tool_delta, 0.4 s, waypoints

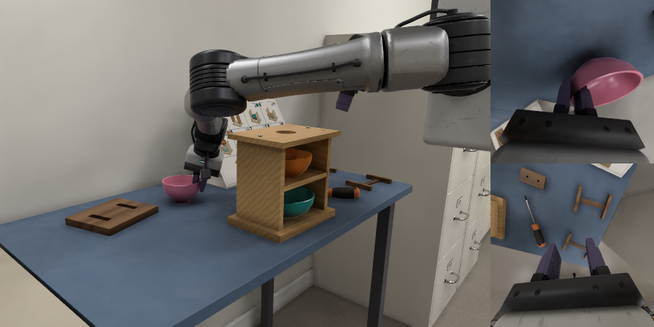R 304 110 1229, -23 96 16, 23 -11 97, 44. L -124 318 1051, -22 94 25, -97 -24 3, 11. Base. Camera 368, 0 24 97, 100 -1 0

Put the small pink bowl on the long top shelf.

R512542455496498500500 L500500500500500500489 B500500500
